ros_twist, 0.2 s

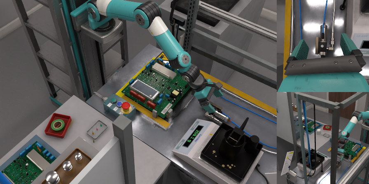R 934 -128 75, 72 12 -68, 16 -99 0, 92. Camera 1180 -978 1210, -39 48 -79, 79 62 -2

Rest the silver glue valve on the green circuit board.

twist: {linear: {x: 0.034, y: 0.005, z: -0.056}, angular: {x: 0.00, y: 0.00, z: -0.07}}
gripper: {position: 0.092}
